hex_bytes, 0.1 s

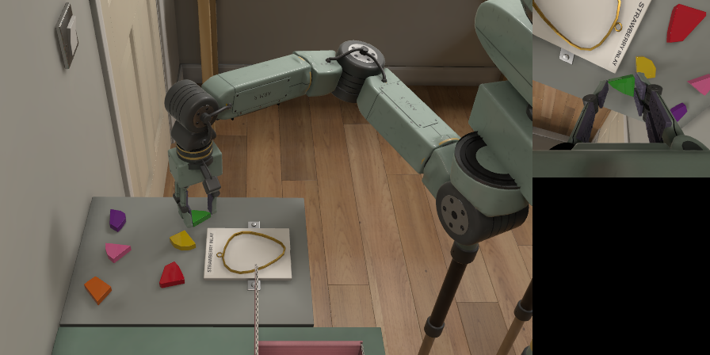R -111 884 843, 0 100 0, -89 0 -46, 42. Base. Camera 942, 1 69 73, 100 -2 0

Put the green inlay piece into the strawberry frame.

8A27E8806804806577B22800800800
